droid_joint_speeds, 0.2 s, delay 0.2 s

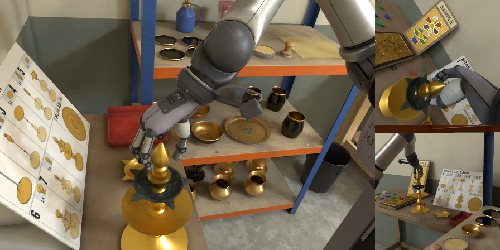R joints 139 15 45 100 -76 -37 56, 529 40 245, -1 -1 -100, 94 34 -1, 35, tips 13 15 104, 20 63 106, 5 63 105, -8 34 55. Torso joints 768. Base. Camera 549 391 578, -12 -79 -60, -99 7 10

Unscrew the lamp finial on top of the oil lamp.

[-0.18, -0.73, -0.12, -0.86, 0.84, -1.26, 1.23, 0.56, 0.000, 0.000, 0.000, 0.000, 0.000, 0.000, 0.000, 0.000, 0.000, 0.000, 0.000, 0.000, -0.003, 0.000, 0.000, 0.00]
